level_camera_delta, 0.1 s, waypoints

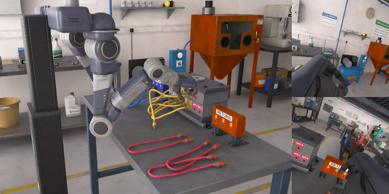R 178 368 1150, 24 91 35, 90 -34 28, 20, tips 15 22 125, 15 71 126, 6 43 74, -10 40 66, -21 40 59. L -264 245 1883, 65 51 56, 44 34 -83, 5, tips 15 -31 124, 16 -58 125, 6 -45 62, -10 -43 55, -22 -42 51. Base. Camera 1445, 0 31 95, 100 0 0

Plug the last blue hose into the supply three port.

R499499499500501500500t499501500i500500500m500500500r500500499l500500500 L494459494500500500495t504476490i504522490m500500501r500500500l501500501 B500500500
